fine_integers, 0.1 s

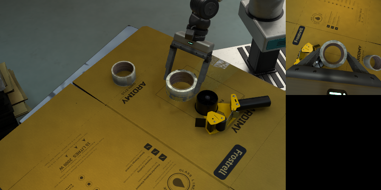R 482 350 152, 33 31 -89, 69 -72 0, 109. Camera 737 1178 1090, -9 -65 -75, -98 20 -5
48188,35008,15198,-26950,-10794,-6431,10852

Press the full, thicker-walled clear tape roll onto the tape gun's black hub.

42144,36210,15003,-26881,-10971,-6232,9853
